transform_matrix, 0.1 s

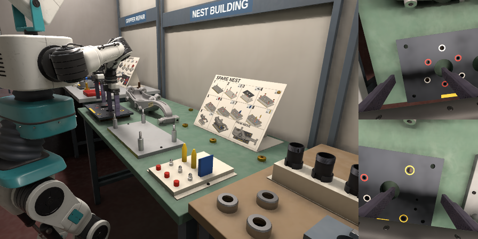R 495 93 36, 0 0 -100, -41 -91 0, 122. L 602 331 63, 0 0 -100, -40 -92 0, 122. Base. Camera -378 -909 384, 81 51 -30, 53 -85 0
right matrix: 0.913 -0.408 -0.005 0.495 -0.408 -0.913 -0.001 0.093 -0.004 0.003 -1.000 0.036; gripper: 0.122
left matrix: 0.916 -0.401 -0.002 0.602 -0.401 -0.916 0.003 0.331 -0.003 -0.002 -1.000 0.063; gripper: 0.122
base: 0.000 0.000 0.000

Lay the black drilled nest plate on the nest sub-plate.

right matrix: 0.913 -0.409 -0.002 0.495 -0.409 -0.913 0.000 0.093 -0.002 0.001 -1.000 0.014
left matrix: 0.913 -0.409 -0.001 0.603 -0.409 -0.913 0.003 0.331 -0.002 -0.003 -1.000 0.036
